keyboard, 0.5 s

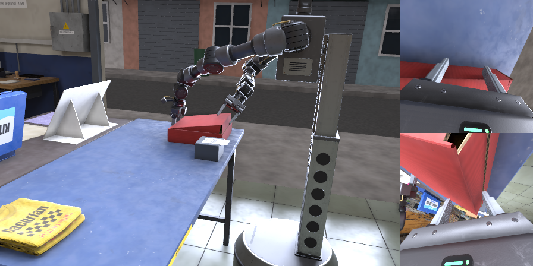R 149 419 1713, -55 66 -51, 83 52 -22, 70. L -117 478 1781, -12 95 28, 28 -24 93, 80. Base. Camera 1331, 1 28 96, 100 -4 0

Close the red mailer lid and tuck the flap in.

R> d4 f11 s2 e1 l6 x1
